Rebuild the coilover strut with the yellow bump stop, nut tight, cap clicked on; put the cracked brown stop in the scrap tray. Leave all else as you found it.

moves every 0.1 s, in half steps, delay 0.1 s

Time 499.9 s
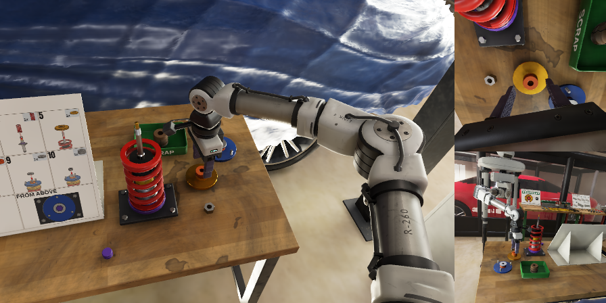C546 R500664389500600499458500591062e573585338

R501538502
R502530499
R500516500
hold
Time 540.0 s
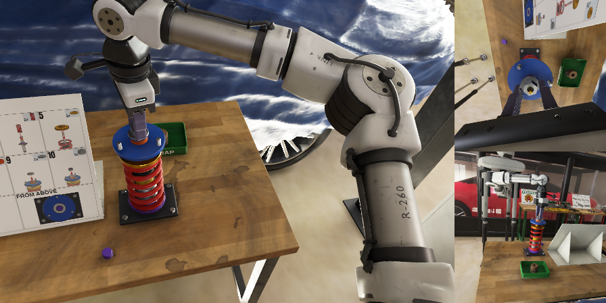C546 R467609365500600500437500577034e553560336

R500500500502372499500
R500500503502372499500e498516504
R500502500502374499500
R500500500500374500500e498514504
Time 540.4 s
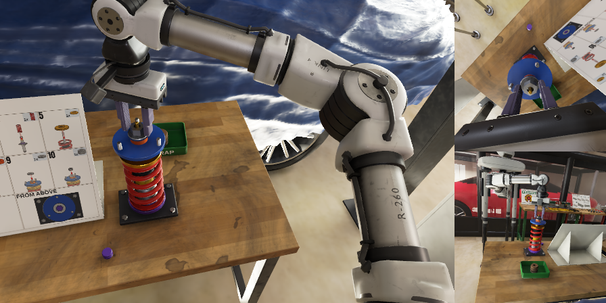C546 R467609365500600500400500501034e553564337

R499500498500374500500
R500500500500372500500e498516504
R500500500502372499500
R501500502502374499500e500512503
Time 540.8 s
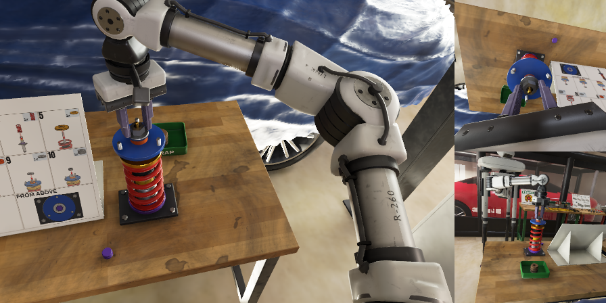C546 R467609365500600500435500424034e553567338

R500500500502374499500
R500500500500374500500e501510502
R500500500500374500500
R500500500500374500500e498508501
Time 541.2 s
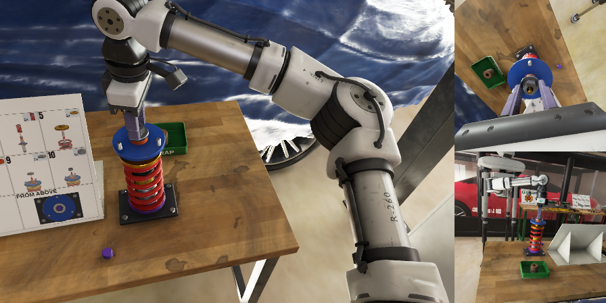C546 R467609365500600500516500401034e552570338

R500500500503372500500
R500500500503372500500e497506502
R500500500502374499500
R500500500502374499500e499488498
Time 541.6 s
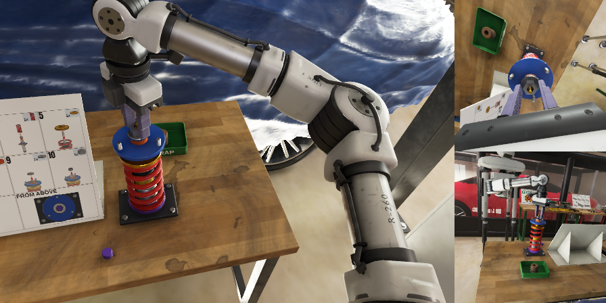C546 R467609365500600500586500449034e552572339

R500500500500374500500e505484496
R500498500500372500500
R500500500500380500479e498506501
R500502500500422500500
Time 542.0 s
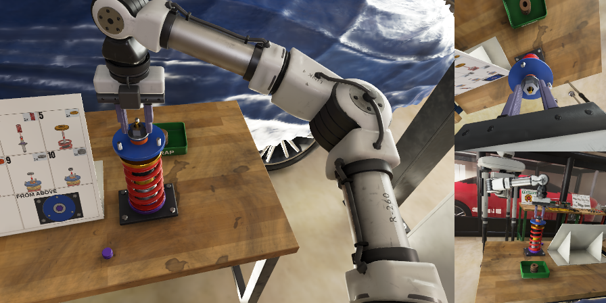C546 R467609365500600500594500533034e552571339

R500500500501468502500
hold
R500500500500500500500
hold
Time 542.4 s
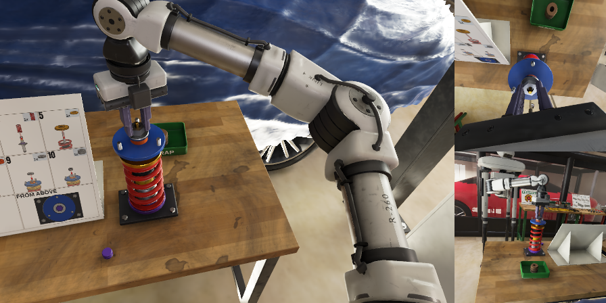C546 R467609365500600500584500555023e553571339

R500500500500508500500
R500500500500548500500
R500500500500594500500e503490498
R500500500500620500500
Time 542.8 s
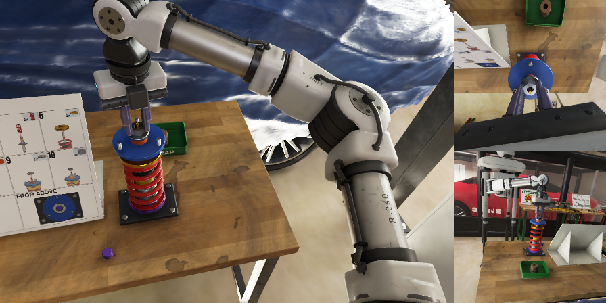C546 R467609365500600501596500527023e553570339

R500500500498626501500e500484497
R500500500498626501500
R500500500498628501500e500484497
R499500498498628501500
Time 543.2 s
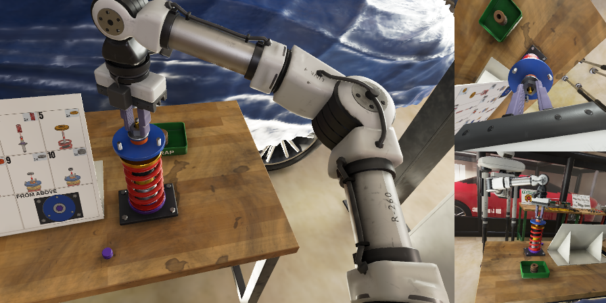C546 R467609365500600501583500444023e553568338

R499500498498626501500e502482496
R499500498497626502500
R500502500497626502500e504482495
R500502500498628501500
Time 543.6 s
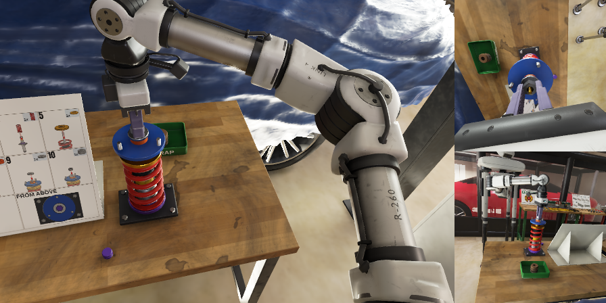C546 R467609365501600501510501401023e553564337

R500502500498628501500e501480494
R499502498498628501500
R499502498498626501500e502480493
R499502498498626501500
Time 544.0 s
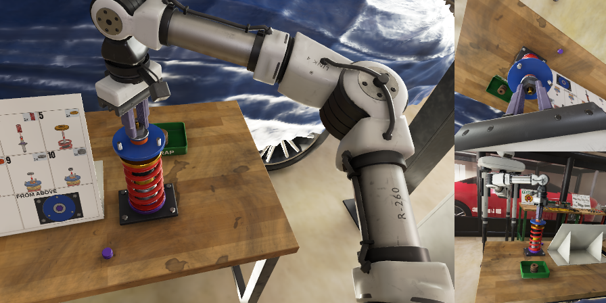C546 R467609365501600501430501429023e553561336

R500502500498626501500e504478492
R500502500500628503500
R499502498500628503500e504496499
R499502498500626503500
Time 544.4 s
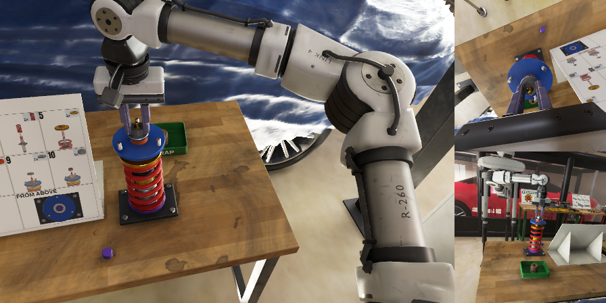C546 R467609365501600501400501508023e553557335

R499502498500626503500
R499502498500626503500e503502500
R499502498500628503500
R499502498500626503500
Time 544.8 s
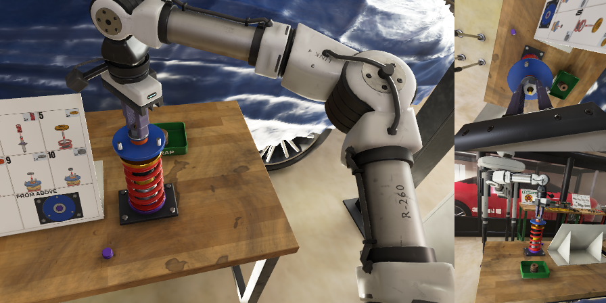C546 R467610365501600501442500581023e553557335

R499502498500618503511
R500502500498578501500
R500502500498534501500
hold
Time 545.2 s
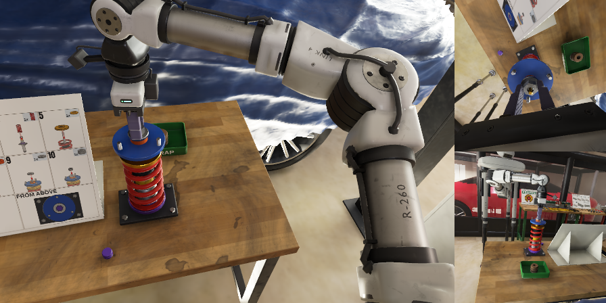C546 R467610365501600500494500600034e553556334

R500500500501492502500
R500498500501450502500e502506503
R500500500501406502500
R500500500502380499500e500520507
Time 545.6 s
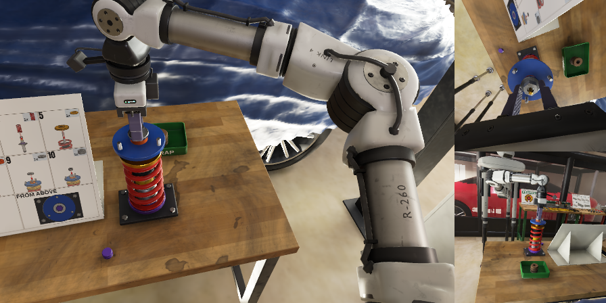C546 R467610365500600500464500593034e553557335

R500500500502374499500
R497498500502372499500e499518506
R500500500500374500500
R500500500500374500500e501516504
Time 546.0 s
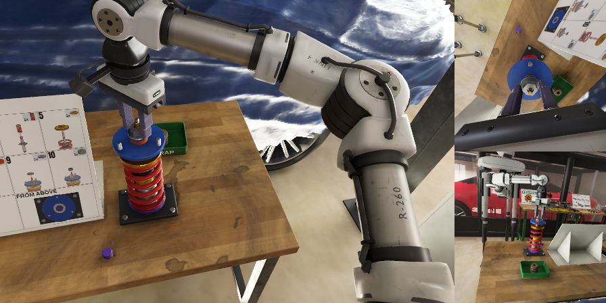C546 R467610365500600501406500533034e553562336

R500500500500374500500
R498500501502372499500e498516504
R500500500502372499500
R500500500502374499500e500514503
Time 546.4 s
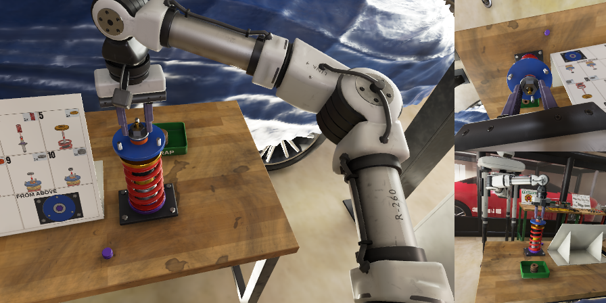C546 R467610365500600501414501449034e553565337

R500500500500374500500
R500500500500374500500e500514503
R500500500500372500500
R500500500502372499500e498508501
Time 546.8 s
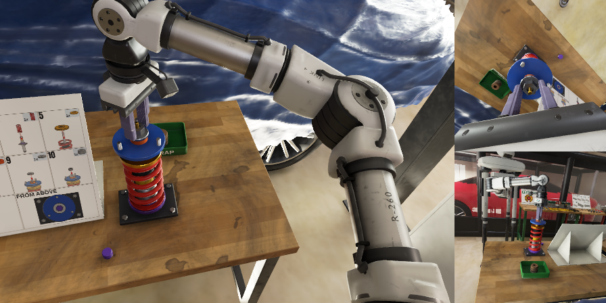C546 R467610365500600500484500401034e553569338

R500500500502374499500
R500500500502374499500e498508501
R500500500500374500500
R500500500500372500500e497508502
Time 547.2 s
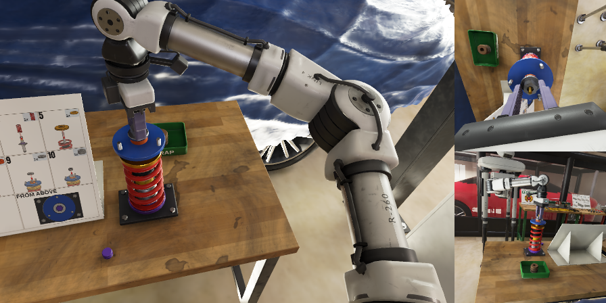C546 R467610365500600500565500424034e552571339

R500500500501374502500
R500500500503374500500e501508502
R500502500502374499500e505486496
R500500500502372499500e502478496
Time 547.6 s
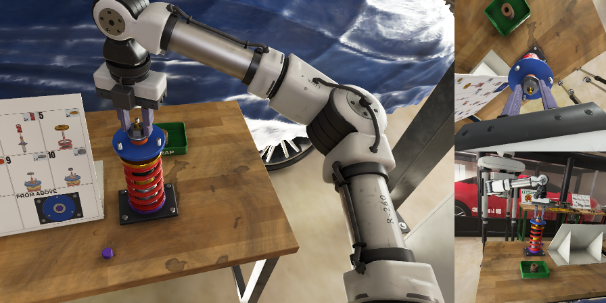C546 R467610365500600500600500501034e552572339

R500498500500380500479
R500500500500422500500
R500502500500468500500
R500500500
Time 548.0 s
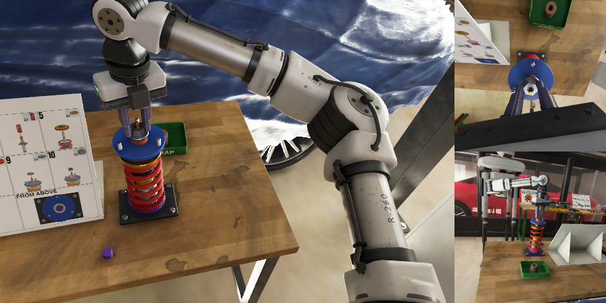C546 R467610365500600500584500555024e552571339

hold
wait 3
R500500500500542500500e503490498
R500500500500586500500
R500500500500610500500e505486496
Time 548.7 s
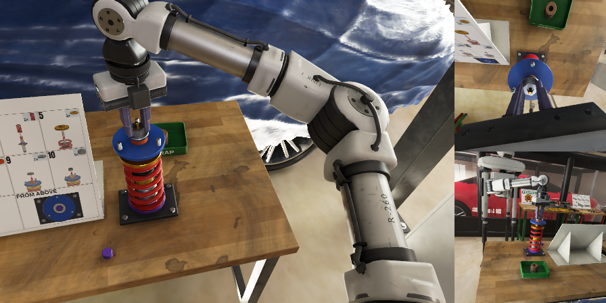C546 R467610365500600500592500539023e552570338

R499500498498612501500
R499500498498612501500e505486496
R499500498498614501500
R499500498498614501500e500486497
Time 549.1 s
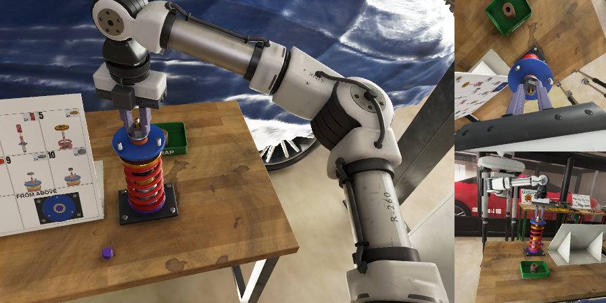C546 R467610365500600501593500464023e553568338

R499500498498612501500
R499500498498612501500e502484496
R499500498498612501500
R499500498498614501500e502484496
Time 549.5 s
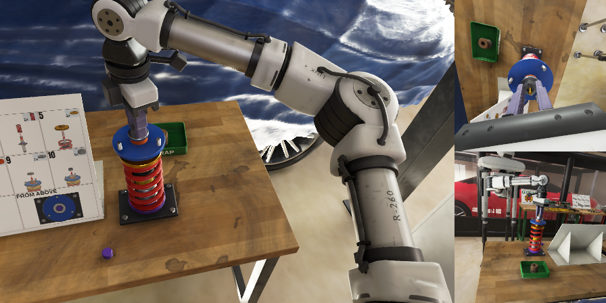C546 R467610365501600501541500409023e553565337

R499500498498612501500
R499502498498612501500e504482495
R499502498498612501500
R499502498498614501500e502480493
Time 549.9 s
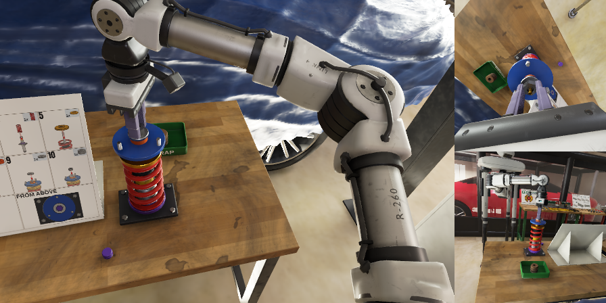C546 R467610365501600501466501406023e553561336

R499502498500614503500
R499502498500612503500e502480493
R500502500498608501500
R500502500498586501500
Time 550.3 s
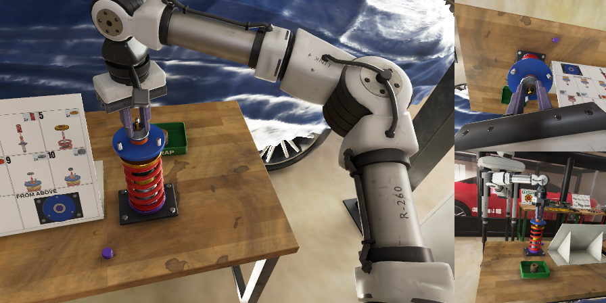C546 R467610365501600501410501457023e553558335

R500502500498562501500
R500502500498546501500e502490496
R499502498500542503500e506502501
R499502498500540503500e505516506
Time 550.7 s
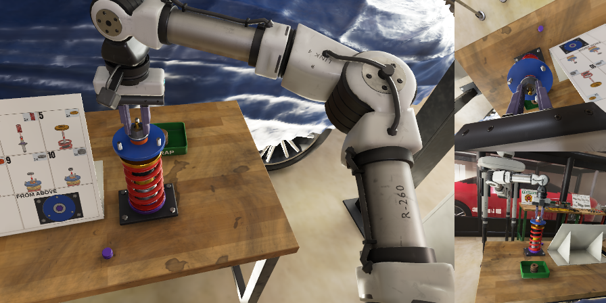C546 R467610365501600501400501499023e553556334

R500502500498542501500
R500502500498542501500
R500502500498542501500
R500502500498542501500
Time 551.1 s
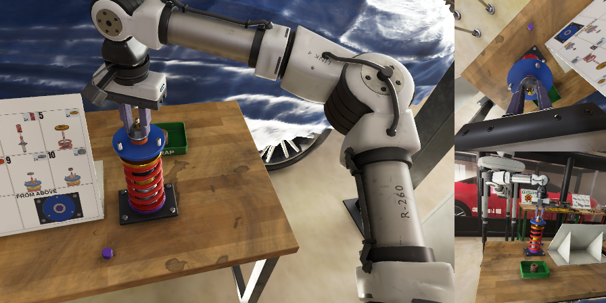C546 R467610365501600501404501527023e553558335

R500502500498542501500
R500502500500542503500e502488496
R500502500500542503500
R500502500498542501500e505512504
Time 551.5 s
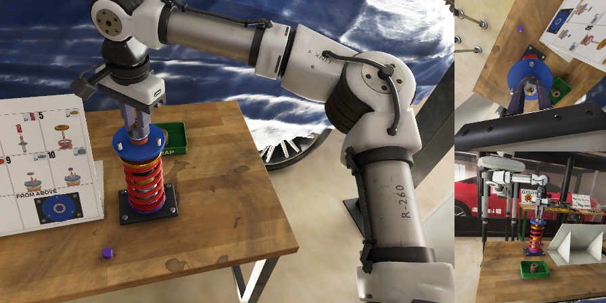C546 R467610365500600501416500554023e553556334

R500500500498542501500
R500500500500542500500
R500502500500542500500
R500502500500534500500
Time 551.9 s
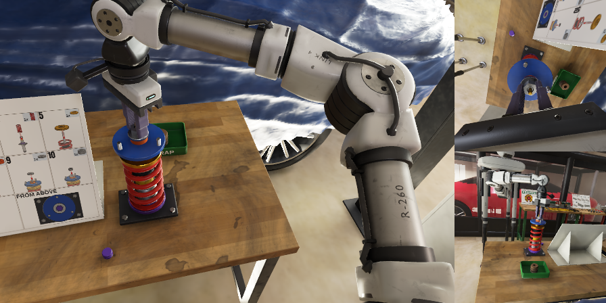C546 R467610365501600500434500575023e553557335

R500502500500524500500
R500502500500518500500
R500500500500494500500
hold
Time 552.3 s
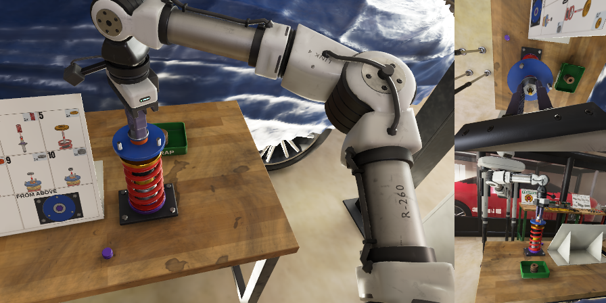C546 R467610365501600500444500583023e553557335

hold
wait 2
R500500500500496500525
hold
hold
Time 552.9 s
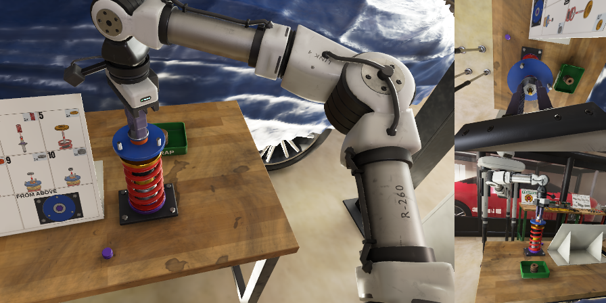C546 R467610365501600500441500581023e553558335

hold
hold
hold
R500490500
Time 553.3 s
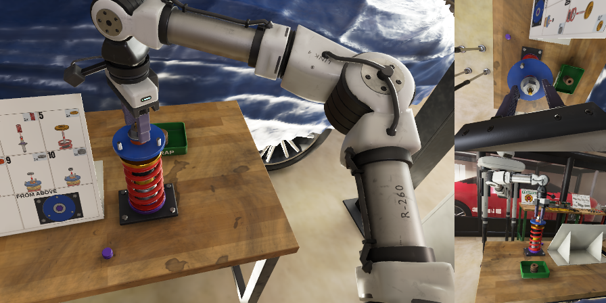C546 R467610365501600500440500580048e553558335

R500474500
R497462492
R489462478
R478470454500494500500e488476491
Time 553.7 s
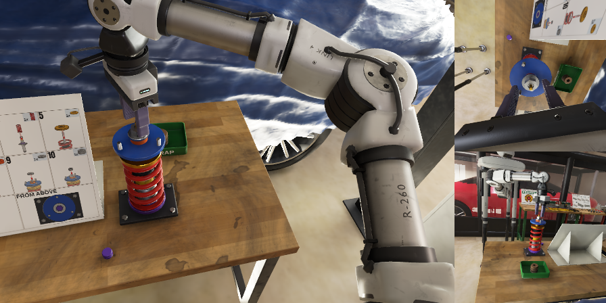C546 R466604363500600500440500580048e552555334

R466480428500484500500e485482494
R459498411500476500500e481512504
R457518405500474500500e476528511
R460546413500478500500
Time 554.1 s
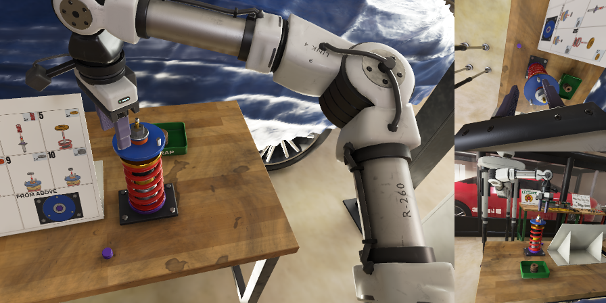C546 R459603347500600501430500571048e549556334

R465570426500480500500
R474590442498478501500
R482600459498472501500e485548514
R486606471498468501500e487552512
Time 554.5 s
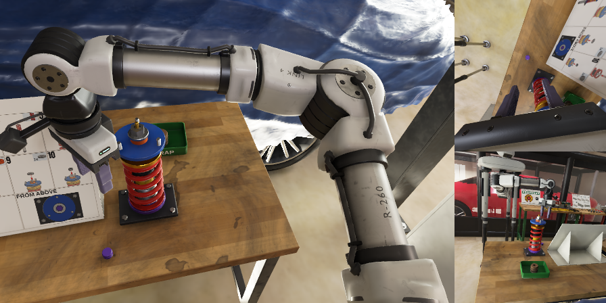C546 R453619335500600501419500559048e545564337

R489608476500468500500e488552511
R491610482498470501500e490556510
R495610486498470501500e492556509
R497610492500474500500e490558507
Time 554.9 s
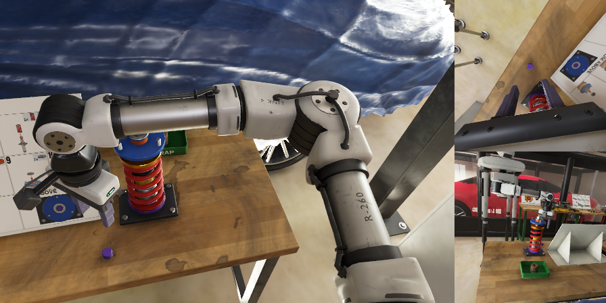C546 R452641331500600500408500540048e542575339

R498604494500476500500e494552505
R498588497501482502500
R500564500501486502500
R500538500
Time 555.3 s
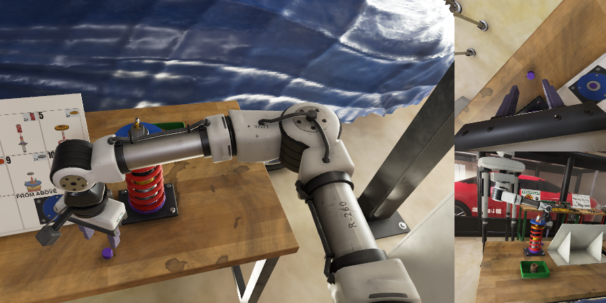C546 R451659330500600500404500527048e541584339

R500516500500496500500
hold
hold
R500500500
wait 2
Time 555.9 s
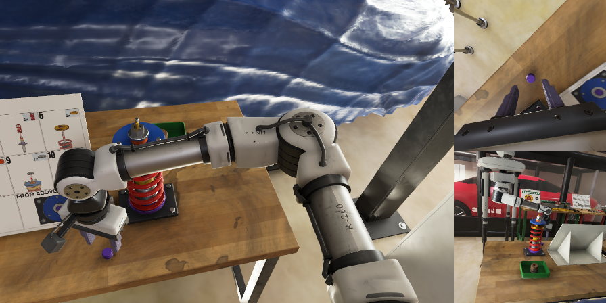C546 R451661330500600500403500525048e541585339

R500520500500502500488
R498538501
R498550501
R497548500e489522498
R497540500
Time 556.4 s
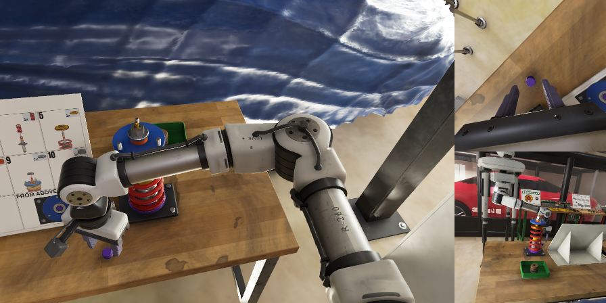C546 R451669330500600500403500526048e539590339

R500530500
R500516500
hold
R500500500
